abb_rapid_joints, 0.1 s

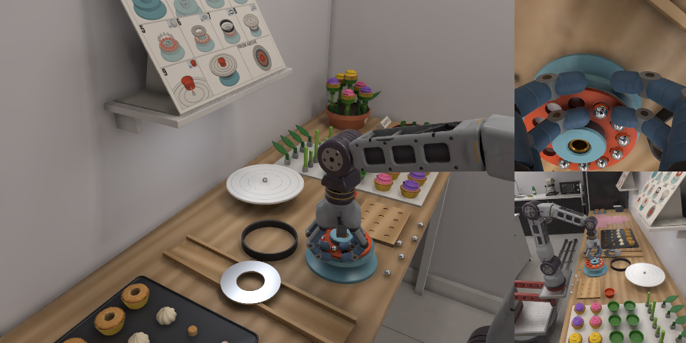R joints 9 -8 118 0 70 -38, 658 -57 61, 0 0 -100, 88 47 0, 19, tips 19 -18 130, 18 17 130, -18 17 130, -18 -18 130. Torso joints 146. Camera 412 624 652, 48 -74 -47, -84 -54 -2
MoveAbsJ [9.4,-7.9,117.7,-0.1,70.4,-37.7], vmax, fine, tool0;
g_MoveTo 18.7;
Set_thumb [18.8,-18.2,130.1];
Set_index [18.4,16.6,129.8];
Set_middle [-18.4,17.4,130.2];
Set_ring [-18.4,-17.7,130.1];
Set_torso [146.3];

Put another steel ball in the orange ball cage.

MoveAbsJ [10.8,-9.2,116.3,-0.1,73.1,-40.1], vmax, fine, tool0;
g_MoveTo 22.3;
Set_thumb [18.8,-19.3,130.2];
Set_index [18.4,19.1,129.8];
Set_middle [-18.4,20.4,130.2];
Set_ring [-18.4,-20.3,130.2];
